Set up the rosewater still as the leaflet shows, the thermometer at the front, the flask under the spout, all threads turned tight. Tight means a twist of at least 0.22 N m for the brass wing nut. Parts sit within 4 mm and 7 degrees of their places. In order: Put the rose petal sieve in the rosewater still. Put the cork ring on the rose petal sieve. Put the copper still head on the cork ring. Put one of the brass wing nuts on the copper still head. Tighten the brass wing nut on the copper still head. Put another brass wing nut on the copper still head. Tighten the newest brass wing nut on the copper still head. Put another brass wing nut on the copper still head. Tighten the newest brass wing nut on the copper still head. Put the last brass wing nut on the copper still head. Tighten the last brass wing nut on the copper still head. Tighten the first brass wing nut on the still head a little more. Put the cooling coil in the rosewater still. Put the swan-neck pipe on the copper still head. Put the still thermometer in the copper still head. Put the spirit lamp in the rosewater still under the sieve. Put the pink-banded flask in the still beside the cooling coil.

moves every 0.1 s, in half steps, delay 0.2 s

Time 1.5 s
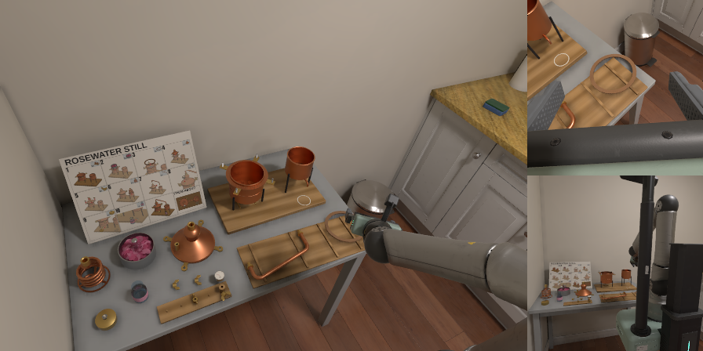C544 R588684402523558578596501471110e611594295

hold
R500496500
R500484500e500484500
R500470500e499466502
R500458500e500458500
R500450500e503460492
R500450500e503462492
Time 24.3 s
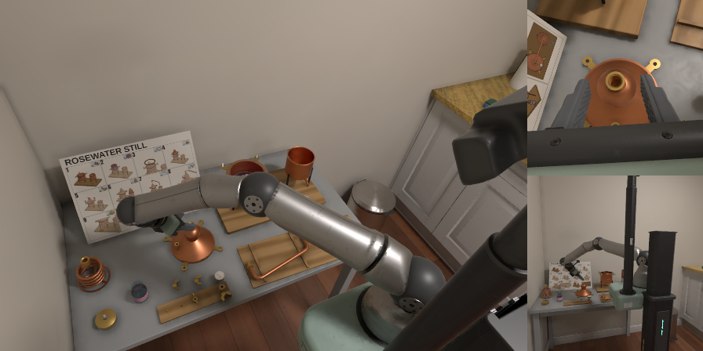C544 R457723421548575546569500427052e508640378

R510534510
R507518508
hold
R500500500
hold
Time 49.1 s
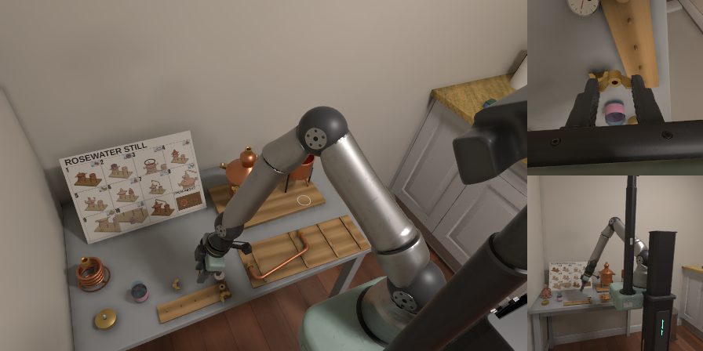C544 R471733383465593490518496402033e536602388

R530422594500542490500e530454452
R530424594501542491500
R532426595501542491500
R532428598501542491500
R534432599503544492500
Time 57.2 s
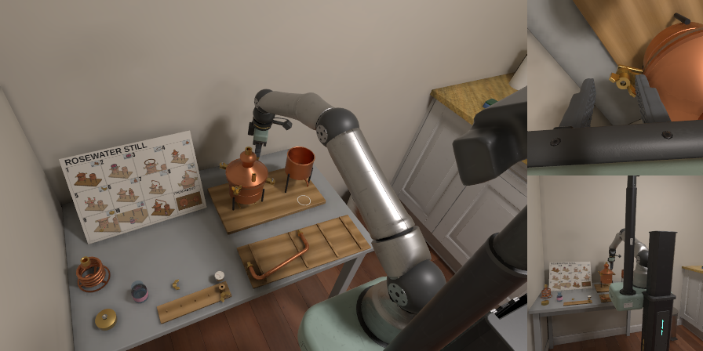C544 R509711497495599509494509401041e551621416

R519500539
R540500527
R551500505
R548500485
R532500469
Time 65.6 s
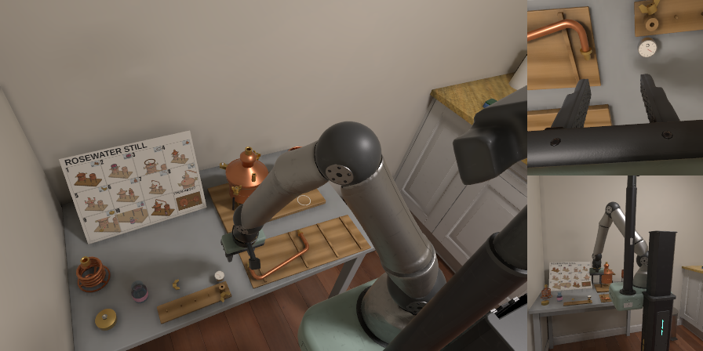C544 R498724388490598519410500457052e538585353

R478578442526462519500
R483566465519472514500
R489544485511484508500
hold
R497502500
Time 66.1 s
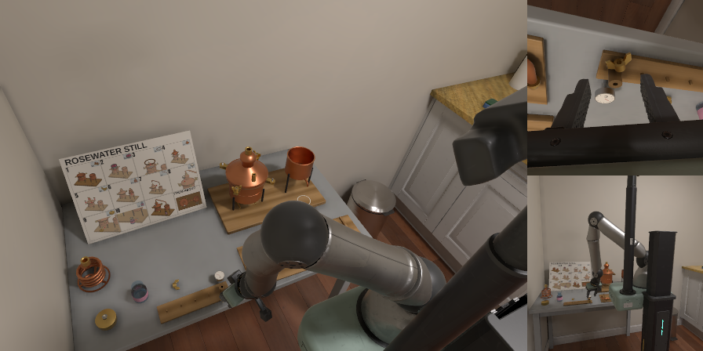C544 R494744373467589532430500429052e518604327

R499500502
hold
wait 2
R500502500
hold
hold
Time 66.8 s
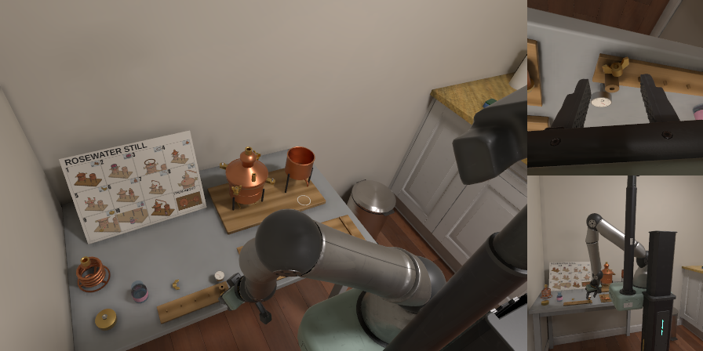C544 R493745372466588533430500428052e516607325

hold
R498496499492508514500
R498492496482518529500
R498490493472526534500
R494492491467530535500
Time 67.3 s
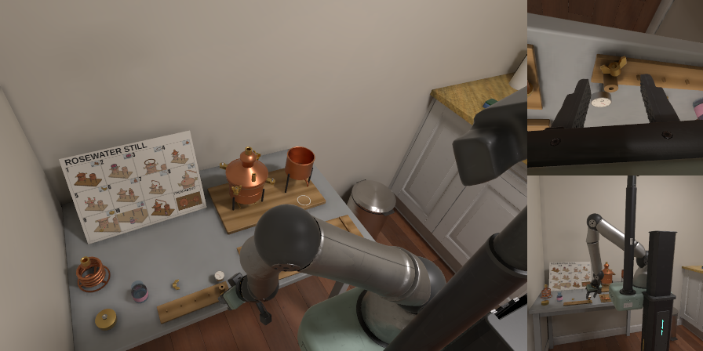C544 R493745372461587531427492432052e516607328

R489494495462532534500
R482496497459534532500e501508590
R482496497459536529500e504510582
R484496498458536527500e508512578
R487498501458538524500
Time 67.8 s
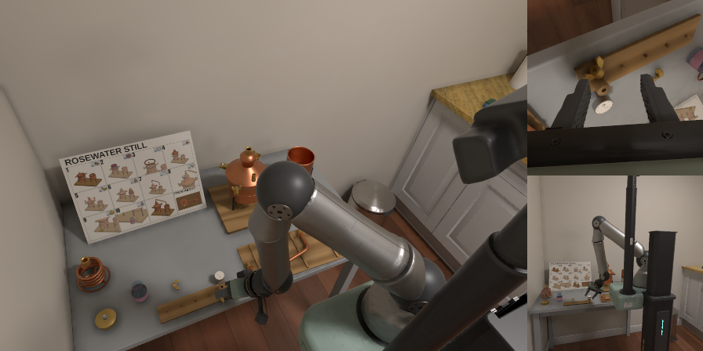C544 R490743370442579518421449467052e516606351

R490498500460540520500
R491498499461540519500
R493498500461542519500
R492500501461544519500
R493500500463544517500e504522542
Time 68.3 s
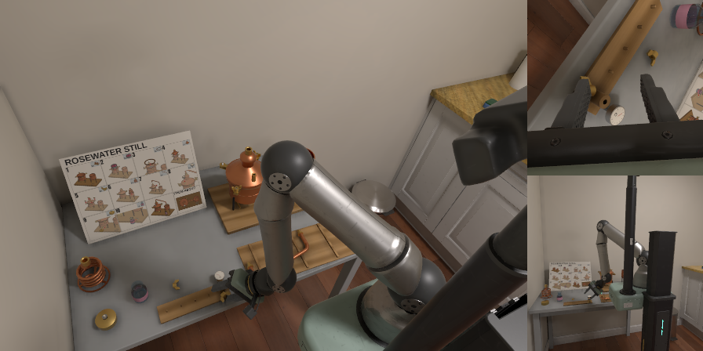C544 R486742370431571514431430521052e518610370

R493498500464544518500
R496498499466544520500
R498500499466546520500e499530532
R498500499467546518500
R500502497469546519500
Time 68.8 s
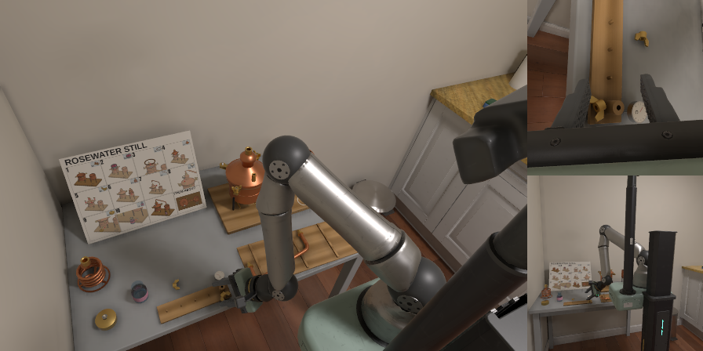C544 R485742370427565521464437569052e520617382

R502502497471544519500
R502500497483526513500
hold
R500500500
hold
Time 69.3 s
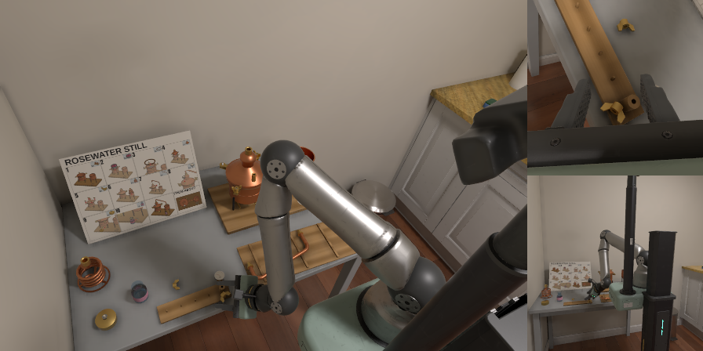C544 R485742370426560532500453588052e519626389

hold
R498500499508486493492
R497500498518470486500
R497498498526460484500e500466470
R497498498529454484500
R498500496530452482500
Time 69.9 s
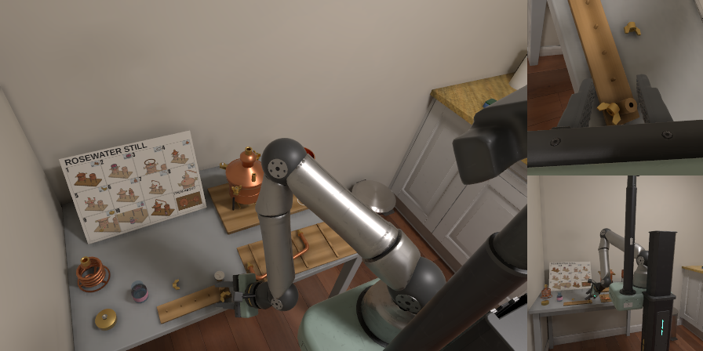C544 R484742369426562526484446582044e520623388

R502500497532454484500
R504500495531454485500
R505500496532454486500e498476466
R507500498534454488500
R506498495534454488500
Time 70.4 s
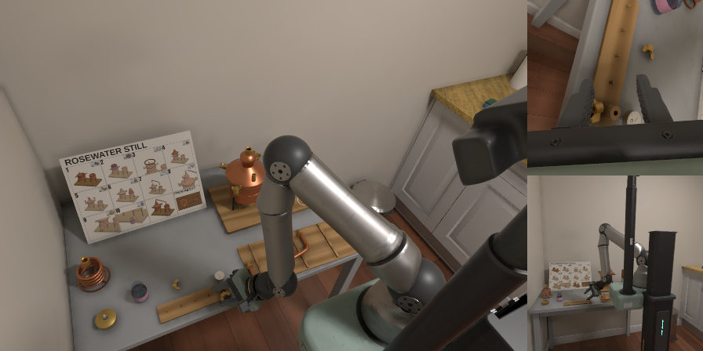C544 R485742368427567512444431546044e520615380

R507500498535456486500
R507500498537458487500e491484451
R506500499538458488500
R506500499541460488500
R506502502542464486500
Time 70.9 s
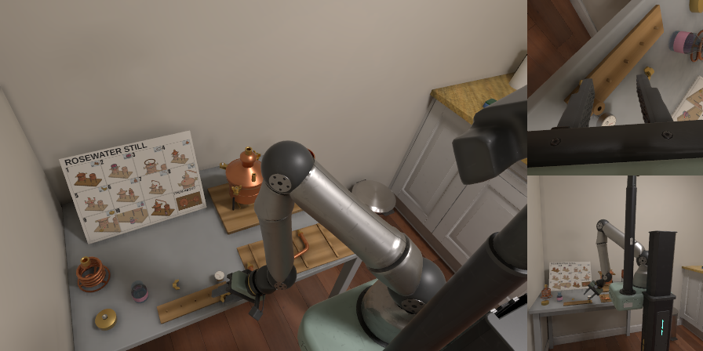C544 R487742367432573506427433492044e518609369

R506502502543466482500
R506500505544468480500
R506500505545472479500e494494396
R508502506547478473500
R510504507546484467500
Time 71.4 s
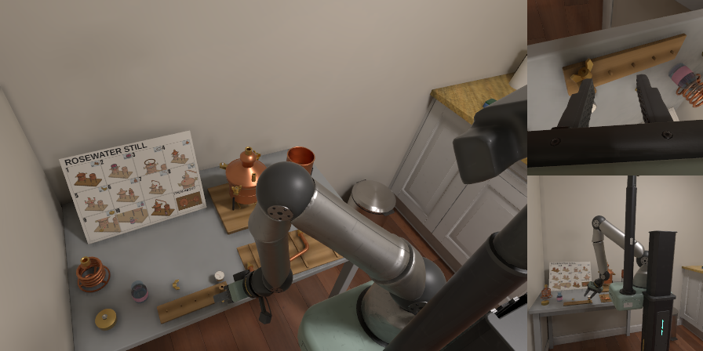C544 R489742368441580515429459443044e516606351

R513506509541490461500
R511508508536494457500
R510508507528498461500
R506510505518500469500
R505508504510502483500
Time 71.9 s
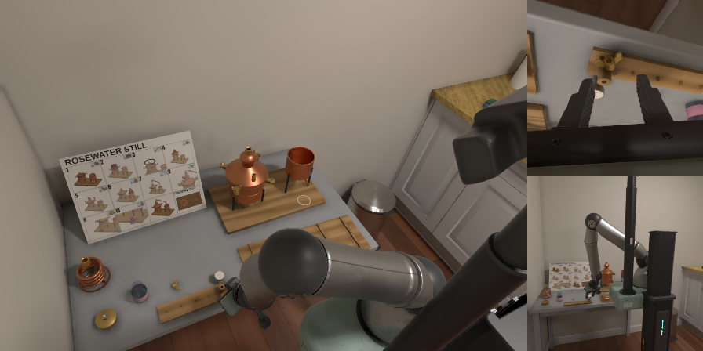C544 R491744370467585541433509426044e517609317

hold
hold
hold
R495522506498500499500
R492542514497500498500
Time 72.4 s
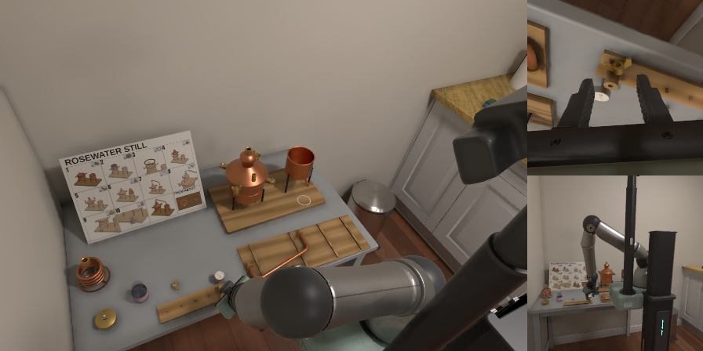C544 R492745371477585546434521428044e519614305

R491546516
R495538511
R498522506
hold
hold
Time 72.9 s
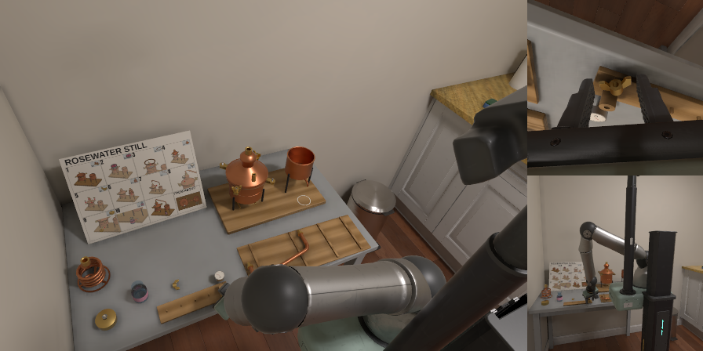C544 R490755374478586545434521428044e512621310

hold
R500500500500500500492
hold
R500500500500500500492
hold
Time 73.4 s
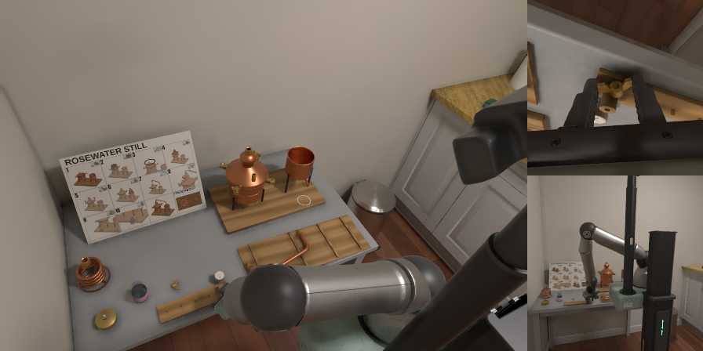C544 R490755374478586545434521428036e512622311

R500496500
R499476502
R499452509501498496492
R498430530507488483500
R494418555515478469500
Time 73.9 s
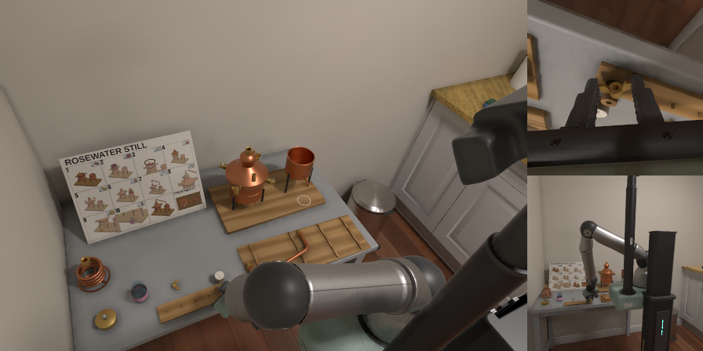C544 R490751375478586545434521428033e513620311

R492418579517474460500
R492426593516474457500
R490432602515474456500
R489436603513474455500
R489442606511474454500
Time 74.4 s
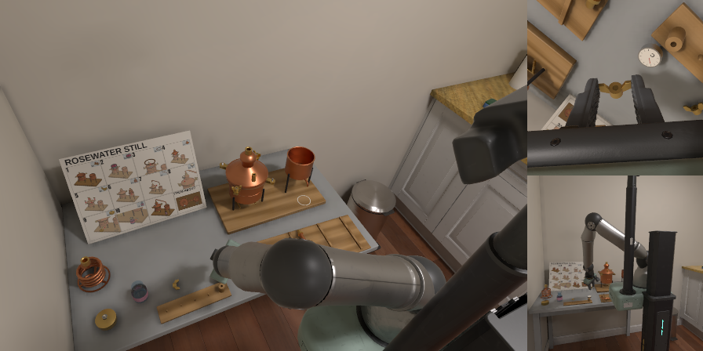C544 R489730394496585553463548420033e518609314

R488446608510474453500
R488448608505474452500
R489450611504474451500
R487454612502476450500
R486458611499476450500
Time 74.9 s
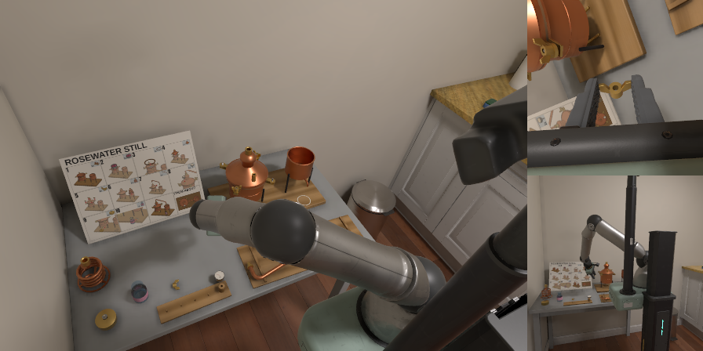C544 R486714424519577561510560421033e515608331

R487462612498478449500
R489466613496478448500
R487472612492480447500
R487478609490482446500
R487490602489482445500
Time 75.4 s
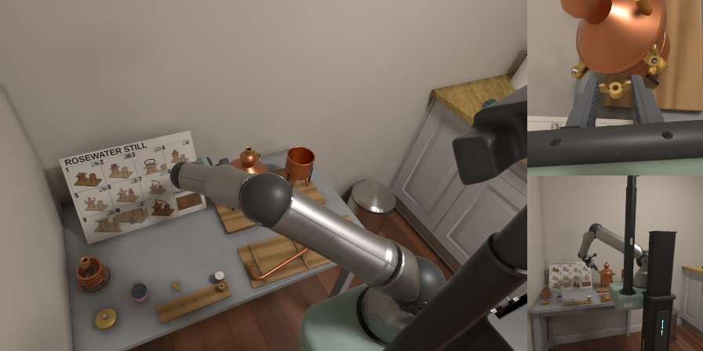C544 R482703456541564565554541426033e510618355

R488504591488484449500
R493522567490488460500
R495532541493492472500
R495522516
R498508503500498497500
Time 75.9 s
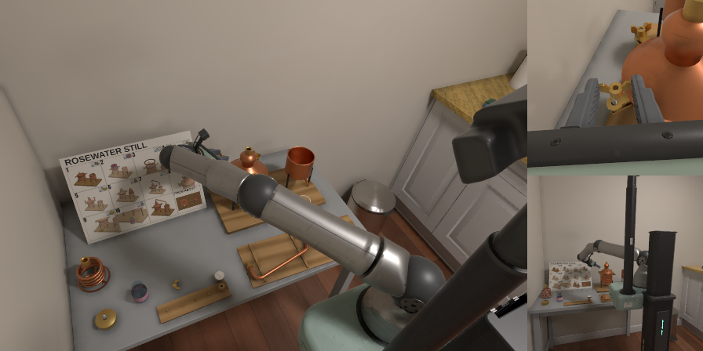C544 R480704480559548565573502432033e508645381

hold
hold
R499514502496500502500
R502524501492500504500
R502526501
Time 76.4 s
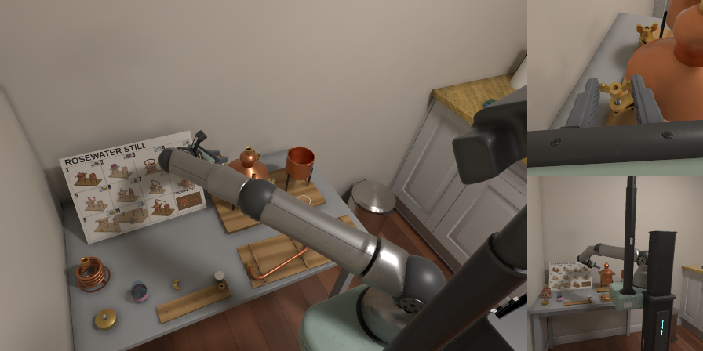C544 R479706481559547565574499433033e509651384

R498516499
R498514499
R500506503
hold
hold
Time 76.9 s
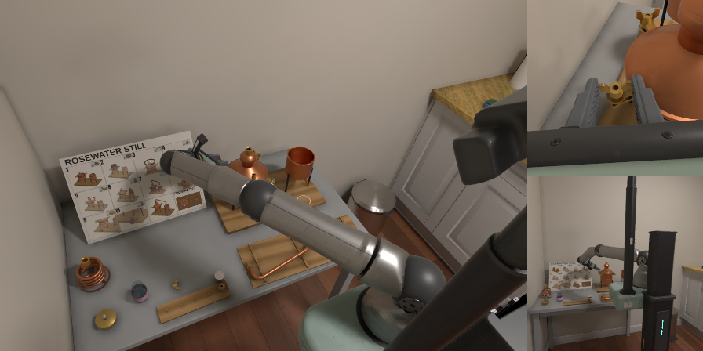C544 R480710481559550564574498433033e509653385

R500504503500500500510
R500504503500500500508
hold
hold
R500488500
R500472503499500502500
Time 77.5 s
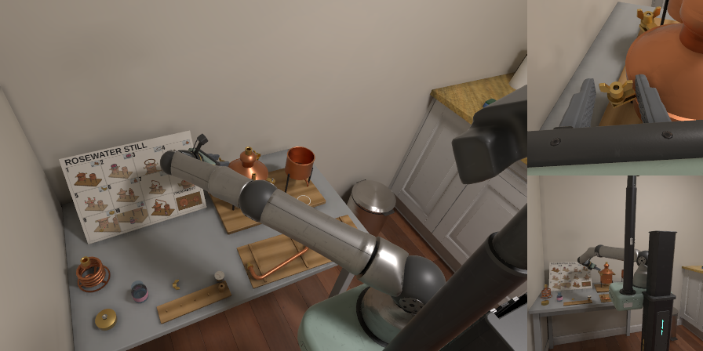C544 R480711481559550564574498433041e509654386

R500470503499506514500
R500484500500518537500
R501500498498528553500
R502502497496536559500
R501504496492542561500
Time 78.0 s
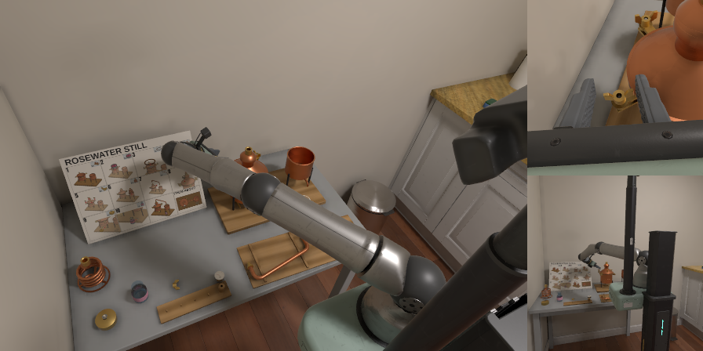C544 R480706481555558560569508428041e511647386

R501502496489544559500
R501502498487548555500
R501502496485552551500
R499502494482552549500
R499502494477554545500e537488537
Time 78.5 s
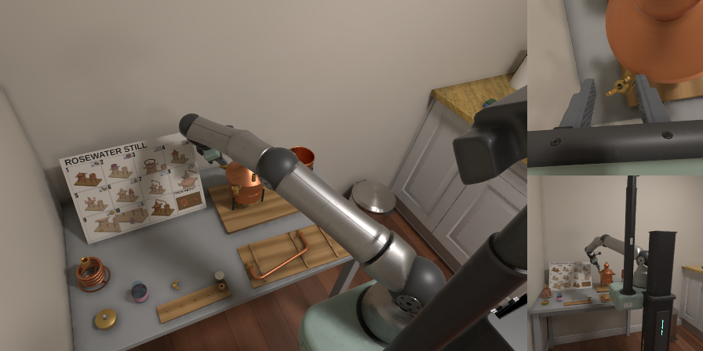C544 R480707480534587536523530407041e519633394

R501502496475554541500
R498504496475550534500
R498508496480538525500
R498520499488520513500
R505520489495508504500
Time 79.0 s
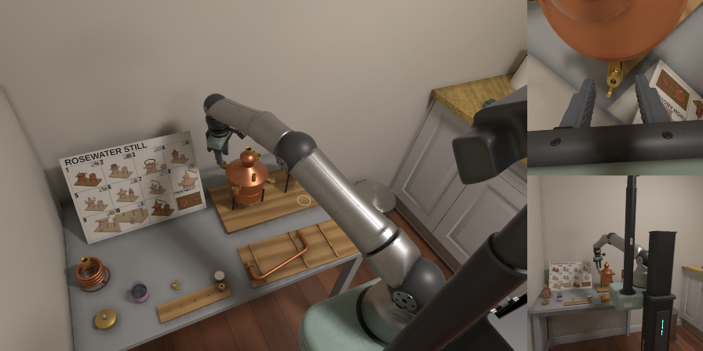C544 R480707479506600506464508407041e529630404

R514512471
R510502460
R491498459
R470500473
R453500490
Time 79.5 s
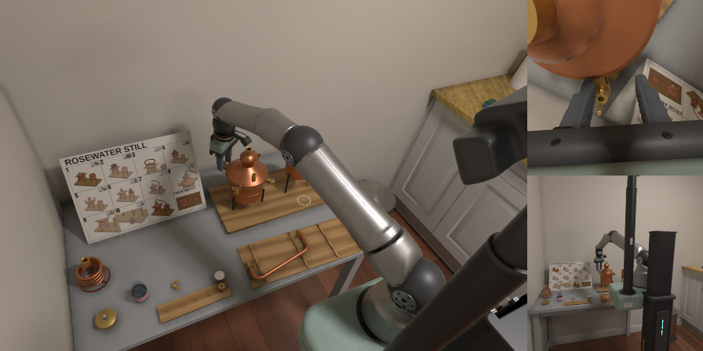C544 R481711473500600501455501411042e531624403

R453502513
R461502533
R485502541
R512502541
R532500531
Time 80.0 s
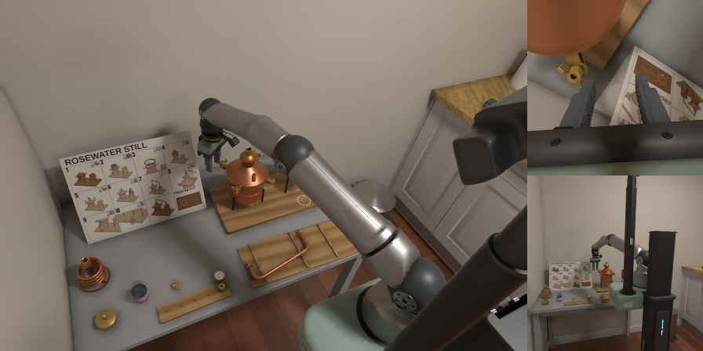C544 R471711473501600500455501411041e527635405

R545502513
R547500490
R541500471500500500500
R521500461
R493500458
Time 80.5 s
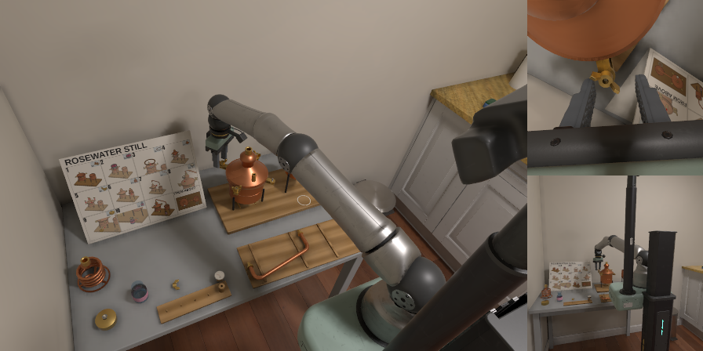C544 R479711478500600500455500411041e531632407

R471500469
R455500487
R450500511
R458500531
R481502540
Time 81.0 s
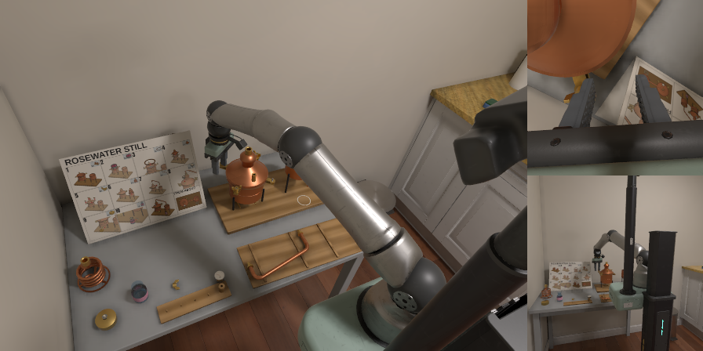C544 R476711470500600500455500411042e529626402

R509502541
R528502533
R544502517
R549500494
R543498472
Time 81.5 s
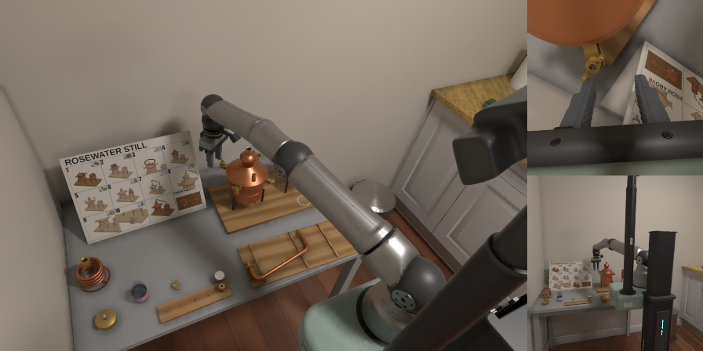C544 R473711479500600500455500411040e529641409

R524498461e499436464
R498500459
R475502467
R456500483
R451500506
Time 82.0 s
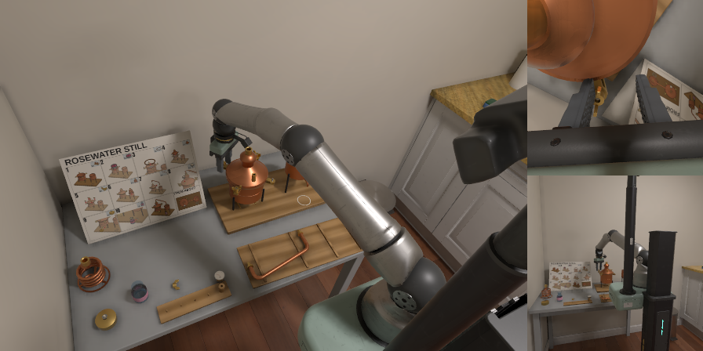C544 R481712472500600501455500411042e531624402

R459502529
R478502541
R504502542
R527500534
R543500519
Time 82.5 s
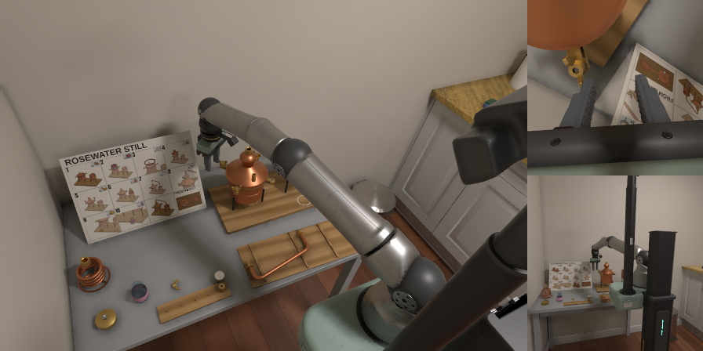C544 R471712475500600500455500411041e527638406

R548500495
R543500475
R526500462
R499500457
R476500465
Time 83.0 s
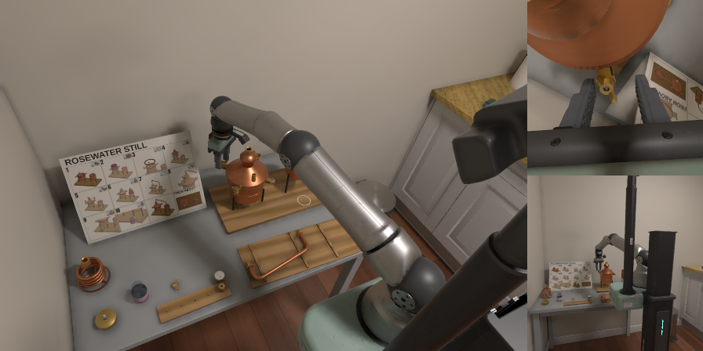C544 R480712477500600500455500411041e531629406

R457500481
R450500503
R456500527
R474500538
R501502543
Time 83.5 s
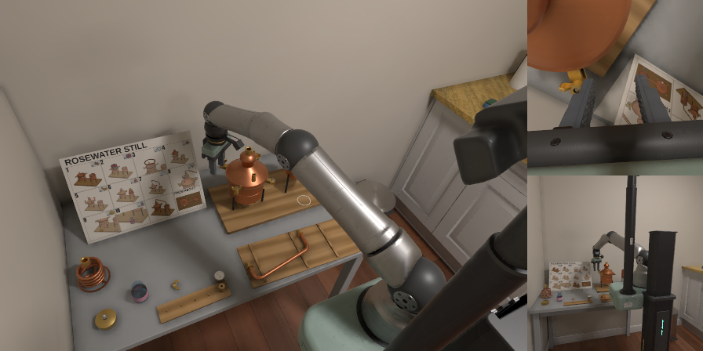C544 R474712471501600500455501411041e528629402

R523502537
R541502522
R548500498
R545500476
R530500475
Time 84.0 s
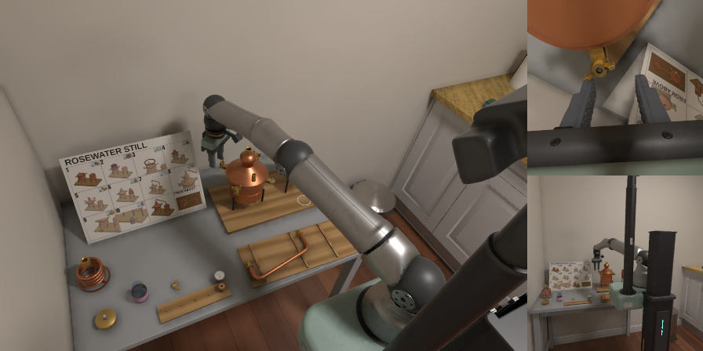C544 R475712479500600500455500411041e530639408

R509500494
R492500514
R484502528
R487502525
hold
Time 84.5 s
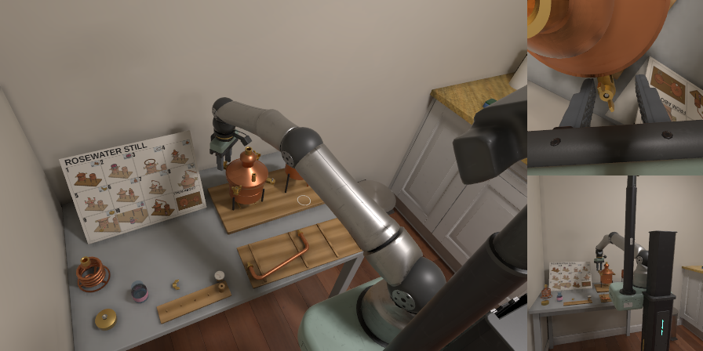C544 R481712477500600500455500411041e531629406

hold
R500500500
hold
R500500500500500500477
hold
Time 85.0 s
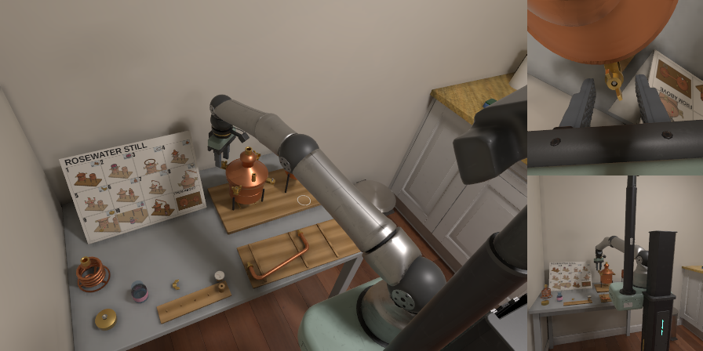C544 R479712480500600500455500411041e531636409

hold
hold
R500500500500522500500
R502500501500562500500
R500500500500590500500
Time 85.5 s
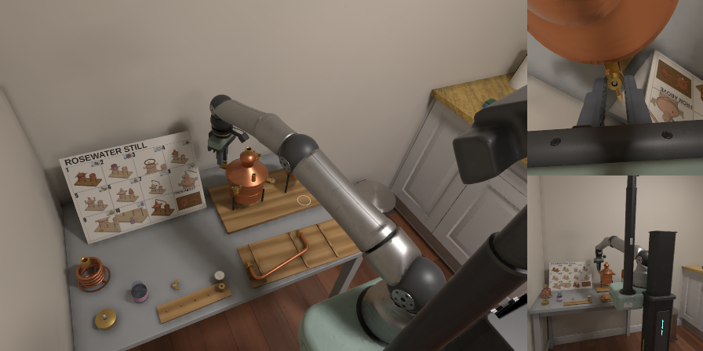C544 R479712480500600500455500411018e531636409

R500498500500598500500
R500498500500598500500
R500500500500598500500
R500500500500598500500e490506490
R500500500500598500500
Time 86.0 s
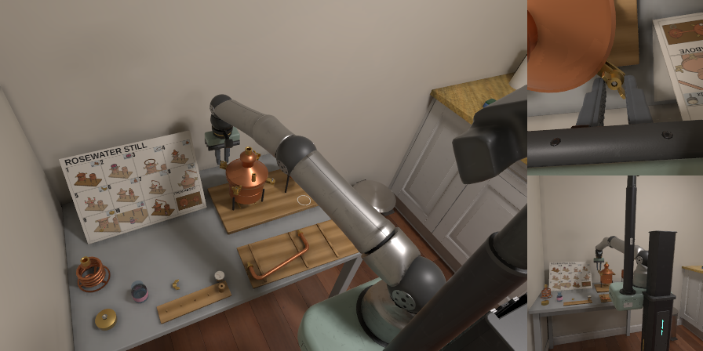C544 R479712480500600500405500469019e530636407

R500500500500576500500
R500500500500536500500
hold
R498500499500504500500
hold
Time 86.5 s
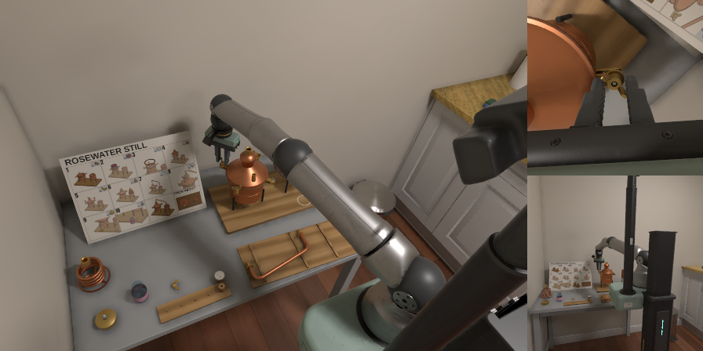C544 R479712481500600500408500538021e528638406

hold
R498500499500502500531
hold
hold
hold
R502490497500500500500
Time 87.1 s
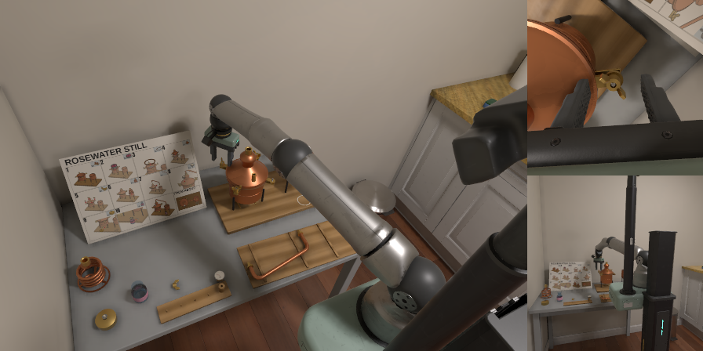C544 R479712480500600500408500539052e528638406

R500470493499496502500
R495464476499480504500
R491480451499458509500
R485496429499444512500
R481508417501440513500
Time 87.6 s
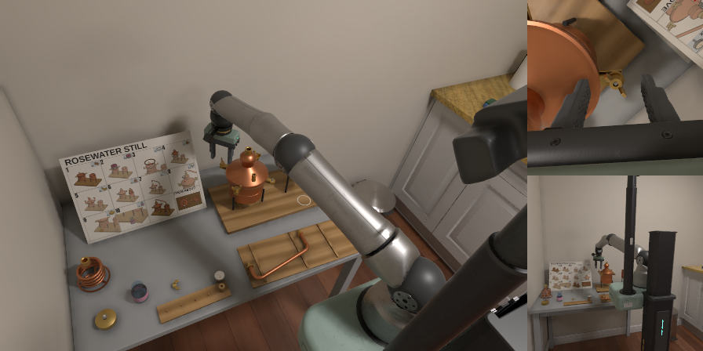C544 R478707475497600499403497523052e528627401

R480516411502440514500e504434454
R478522407502440514500
R477526406504440515500
R478530405507442515500
R479532403507442515500
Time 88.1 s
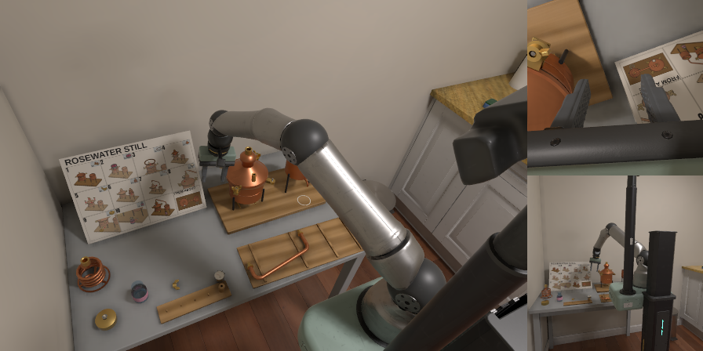C544 R473711452485599496405485471052e529612391

R476534403508440516500
R478536405510440517500
R478540402511442515500
R475542402513444517500
R475544405514444518500
